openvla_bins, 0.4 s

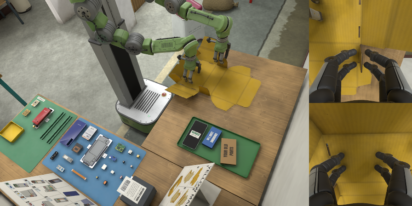R 231 -165 1451, 19 57 80, 54 -74 40, 73, tips 18 -46 147, 18 44 146, -18 44 146, -18 -46 146. L 398 -261 1430, 18 58 80, 55 -73 41, 18, tips 18 17 147, 18 -17 147, -18 -17 147, -18 17 147. Base. Camera 1128, -17 -57 -80

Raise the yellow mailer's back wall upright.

128 128 128 128 128 128 170 127 127 128 128 130 128 128 130 128 128 128 128 131 129 128 128 128 128 37 128 128 128 128 128 128 128 128 128 128 128 128 128 128 128
